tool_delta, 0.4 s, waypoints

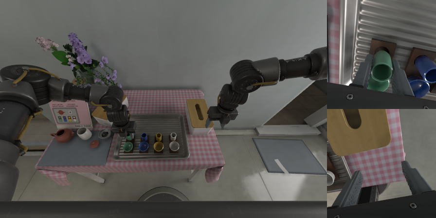R 257 510 323, 0 100 0, 100 0 4, 68. L -196 614 316, 0 100 -1, 100 0 0, 31. Base. Head 0 50. Camera 671, 0 77 64, 100 0 0

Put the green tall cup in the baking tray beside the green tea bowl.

R500500501 L500500515500500500470 B500500500 E500500
